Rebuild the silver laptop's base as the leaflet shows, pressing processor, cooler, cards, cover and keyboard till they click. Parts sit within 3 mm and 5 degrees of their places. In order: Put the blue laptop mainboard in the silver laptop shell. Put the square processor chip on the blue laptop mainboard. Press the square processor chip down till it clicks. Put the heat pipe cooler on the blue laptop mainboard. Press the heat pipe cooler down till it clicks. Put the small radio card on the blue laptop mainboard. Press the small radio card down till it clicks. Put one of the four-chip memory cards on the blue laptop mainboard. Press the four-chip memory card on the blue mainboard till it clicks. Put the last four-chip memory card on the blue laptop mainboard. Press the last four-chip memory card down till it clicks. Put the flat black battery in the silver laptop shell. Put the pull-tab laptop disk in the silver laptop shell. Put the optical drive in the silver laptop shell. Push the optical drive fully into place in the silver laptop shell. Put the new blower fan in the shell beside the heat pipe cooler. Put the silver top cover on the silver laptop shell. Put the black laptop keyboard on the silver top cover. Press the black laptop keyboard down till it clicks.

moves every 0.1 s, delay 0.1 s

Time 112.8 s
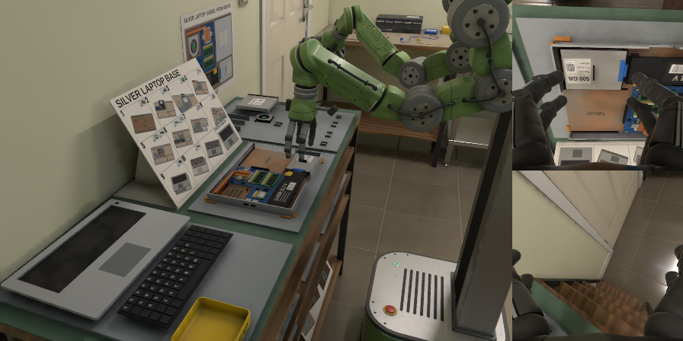C528 R561608698462569562592537515126t518408635i518593635m482593635r482409636e635603614 L525627526491600500465497406085t518550647i518450646m482449646r482550646e600593507

R455508463507475499500t500510507i500492505m500492505r500510507 L461470467499500522500
R451508460507474498500t500503502i500495503m500495503r500503502 L462472460498500522500
R450508459508475496500t500504502i500496503m500496503r500503502e492499494 L465476453496499520500
R450509459508476495500t500501500i500496502m500496502r500504502 L470480448495499518500
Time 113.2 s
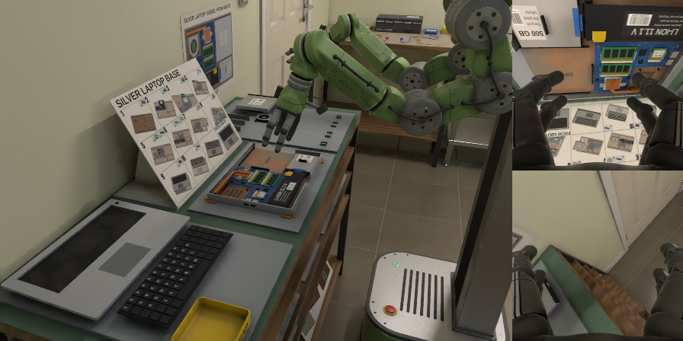C528 R542611683444565551581532549126t518418642i518583641m482583641r482419642e633605610 L508615512461592499467485407085t518551647i518450646m482449646r482550646e598597505

R449509459508476495500t500511505i500482507m500482507r500519507 L476485443493499515500
R450510460508477494500t500501501i500498501m500498501r500501501 L480490440491498513500
R450512460508477492500t500507503i500487505m500487505r500512504 L484493438490497510500
R450514460507478491500t500496499i500507498m500507498r500491497 L488496437489496507500t500499500
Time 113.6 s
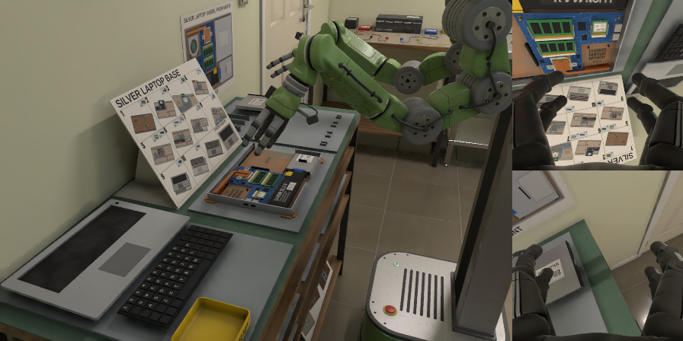C528 R520616666435565538562517576126t518423645i518574646m482574646r482428646e624602610 L497609488444582489473470408085t518551647i518450646m482449646r482550646e596600500

R452516463505480490500 L492498436488496504500
R458516467504483489500i500508497m500508497 L494500437486496502500
R468514475502487490500 L496499440485495501500
R479511483501491492500 L497498445485494499500
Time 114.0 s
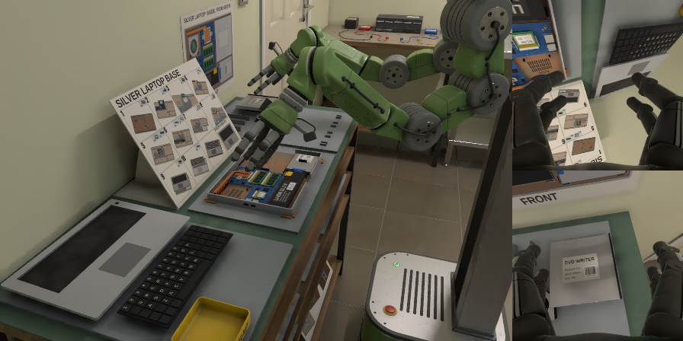C528 R501623650437573526541503591126t518421644i518578644m482579644r482421644e610596610 L493608461441576472480453414084t518550647i518450646m482449646r482550646e593601495

R491506492500495495500 L498497458487495498500
L498496472489496498500
L500496486493497499500
hold
